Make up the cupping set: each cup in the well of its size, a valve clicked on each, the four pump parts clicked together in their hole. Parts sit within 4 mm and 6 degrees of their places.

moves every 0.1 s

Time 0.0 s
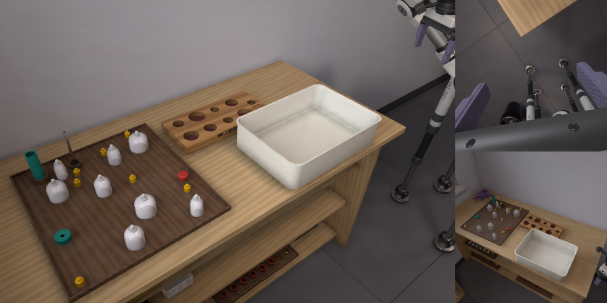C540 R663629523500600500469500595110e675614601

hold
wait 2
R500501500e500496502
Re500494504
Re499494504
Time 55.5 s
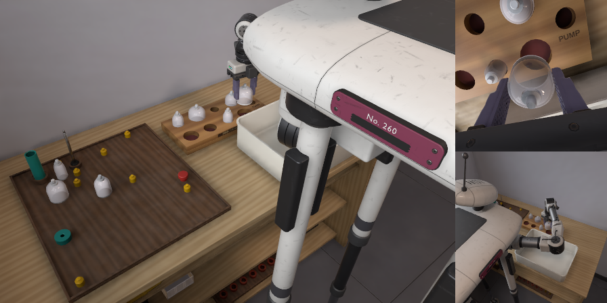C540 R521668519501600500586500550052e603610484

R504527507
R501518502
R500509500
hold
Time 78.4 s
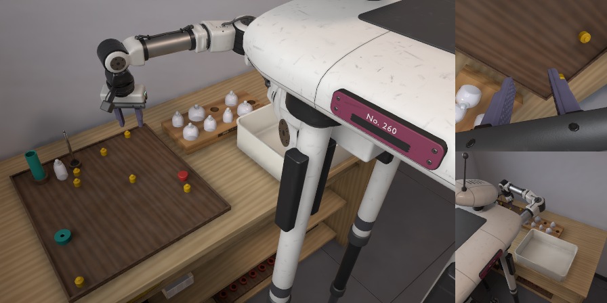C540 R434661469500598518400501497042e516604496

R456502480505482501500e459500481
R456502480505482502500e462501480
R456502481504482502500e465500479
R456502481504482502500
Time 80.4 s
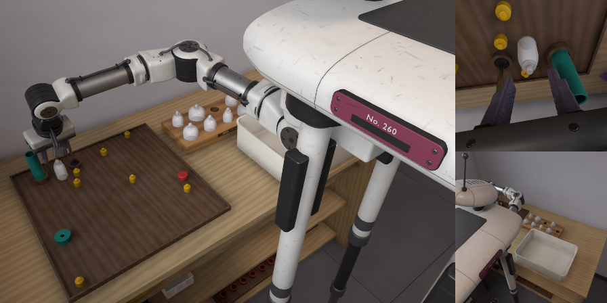C540 R386673447475593526429501429042e481611472

R501521500
R500526500
R500524500
R500518500
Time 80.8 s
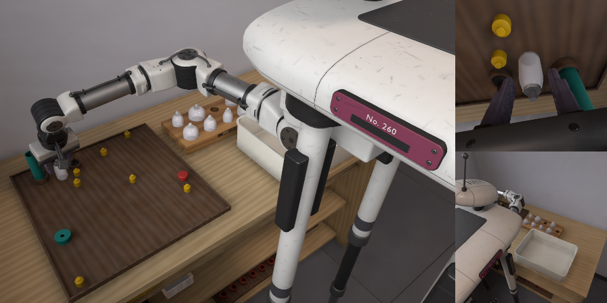C540 R386683447476593526429501429042e480617473

R500511500
R500507500
R500504500e499498499
hold
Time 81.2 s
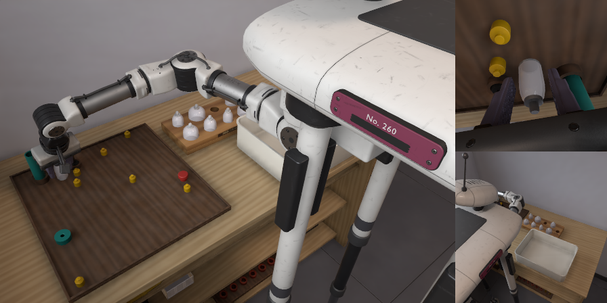C540 R386686447476593526429501429042e480618472

hold
hold
R500500500500499500476
hold
R500500500500500500500
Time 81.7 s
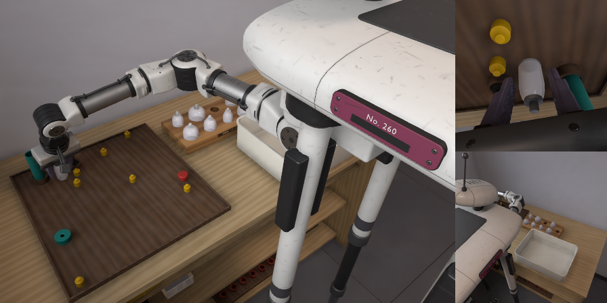C540 R386686447475593526430501429042e480617472

hold
hold
hold
hold
hold
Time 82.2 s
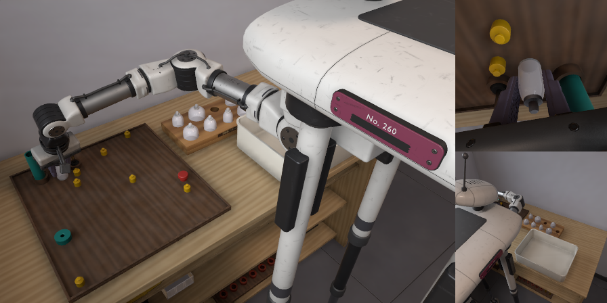C540 R386686447475593526430501429029e480618472

R500493500
R502485501500501500500
R507476505500505500500
R514471510500509500500
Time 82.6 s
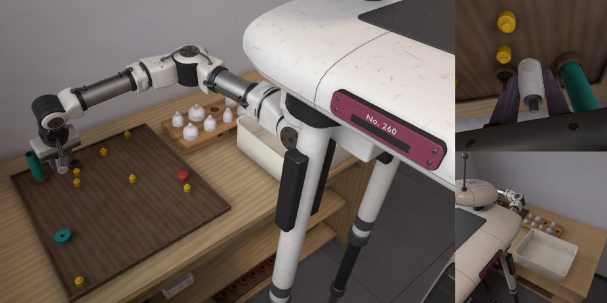C540 R388678449476593527426501433029e481615473

R525473518500511500500e518481516
R535478525500513500500e525483522
R540484530500514499500e531486525
R542489531500514499500e534489525
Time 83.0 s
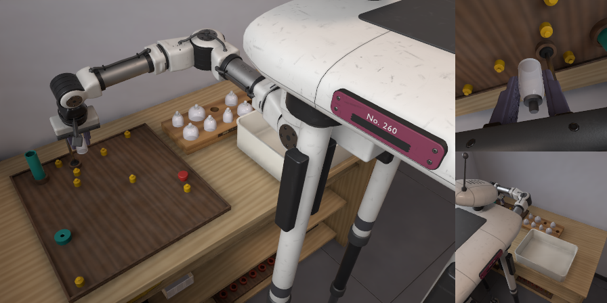C540 R403670460482593531415501448029e491608482

R543494531500514499500e536491524
R544496532500514499500e536493522
R544496532500514499500e537493520
R544497532500514499500e538494518
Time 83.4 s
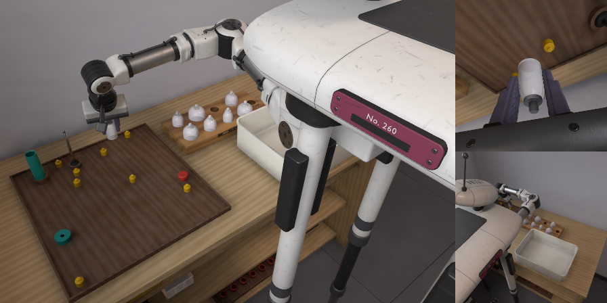C540 R422667473489593534406501467029e507604492

R543497532500514500500e539494516
R543497532500514500500e539495514
R543497531500513499500e539496512
R543497531499513499500e541496510
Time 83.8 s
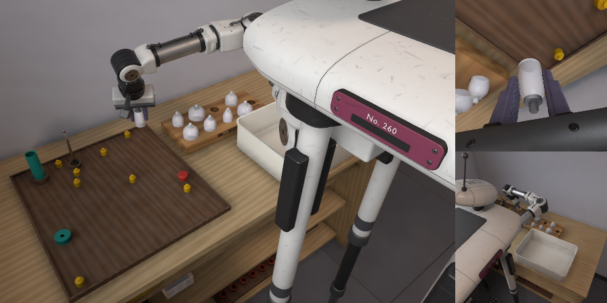C540 R441666487496593536401501486029e525602498

R543496532500514500500e541497508
R543496532500514500500e542497506
R543497531500514499500e540494503
R543497532500514499500
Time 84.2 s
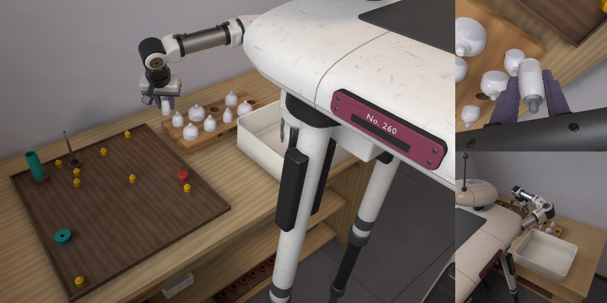C540 R460664501503593536400501508029e543600501

R543496532500514500500
R543497531500513500500e541499498
R543498531500513500500e537496495
R543501532500514499500e535497494
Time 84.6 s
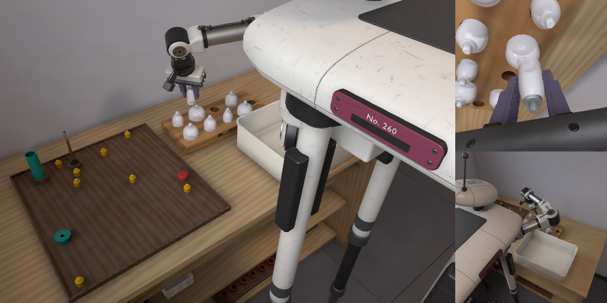C540 R479663515510593534404500528029e561599500

R542507531500514499500
R539513529500513500500
R530520522500512500500
R520524515501510500500
